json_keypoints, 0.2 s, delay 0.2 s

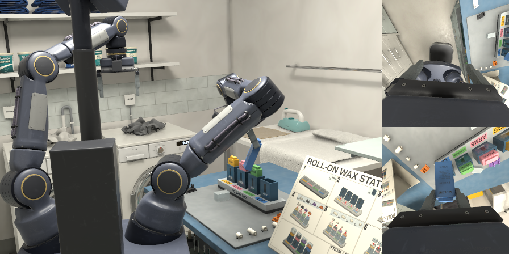R 332 -514 261, -4 -38 -93, 99 -10 0, 47. L 374 -55 457, 0 0 -100, 0 -100 0, 110. Base. Camera -1096 -148 622, 98 -10 -20, -11 -99 -4
{"right": {"points": [337.1, -469.1, 371.8, 298.7, -511.0, 260.8, 365.7, -517.9, 260.7]}, "left": {"points": [374.2, -55.3, 577.0, 373.9, -120.0, 456.9, 373.9, 10.0, 457.2]}, "base": [0.0, 0.0, 0.000]}

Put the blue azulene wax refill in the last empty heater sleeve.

{"right": {"points": [328.1, -488.4, 361.6, 306.8, -550.0, 256.3, 367.5, -540.1, 256.2]}, "left": {"points": [373.8, -55.2, 577.1, 373.7, -120.0, 457.0, 373.7, 10.0, 457.2]}, "base": [0.2, 0.0, 0.000]}
